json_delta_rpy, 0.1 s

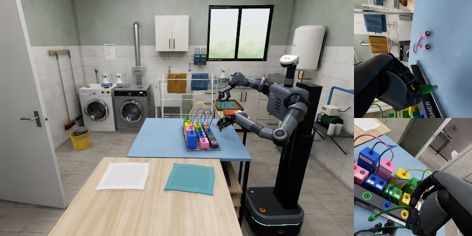R 529 -52 298, 1 1 -100, 99 -11 1, 0, tips 18 36 108, 24 51 109, 6 45 63, -14 43 56. L 532 -63 76, 74 -11 -67, 6 99 -10, 6, tips 17 -35 124, 24 -58 125, 6 -57 125, -13 -57 121. Base. Camera 956 1526 736, -4 -94 -34, -100 4 0

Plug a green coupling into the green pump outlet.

{"left": {"grip": 0.00, "thumb": {"thumb_x": 0.0, "thumb_y": -1.3, "thumb_z": 0.0}, "index": {"index_x": -0.2, "index_y": 1.6, "index_z": 0.1}, "middle": {"middle_x": 0.0, "middle_y": 1.7, "middle_z": 0.0}, "ring": {"ring_x": 0.1, "ring_y": 1.7, "ring_z": -1.0}}}
